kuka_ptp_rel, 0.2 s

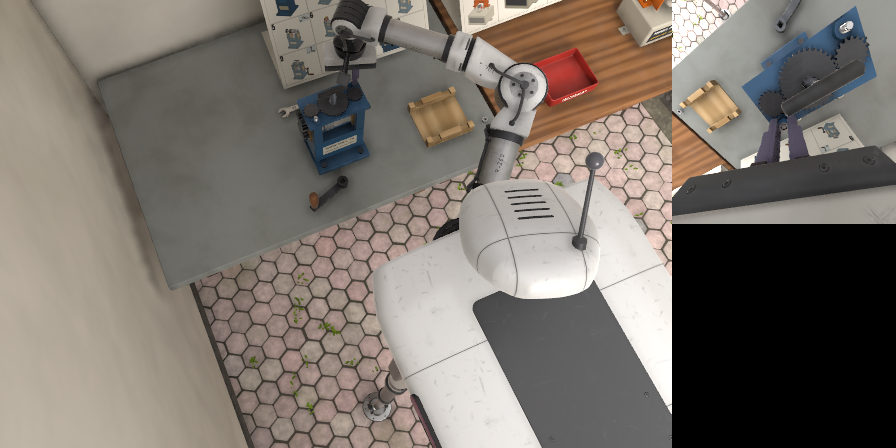R joints 50 110 -87 96 -69 91 66, 755 4 228, -1 0 -100, 33 94 0, 12. Torso joints 649. Base. Camera -6 351 1587, 31 -12 -94, -39 -92 -1

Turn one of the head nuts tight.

PTP_REL {A1 0.30, A2 -0.61, A3 0.30, A4 0.17, A5 -0.15, A6 -0.17, A7 24.49}
GRIP(0.0)
SET_torso({t1 2.1})
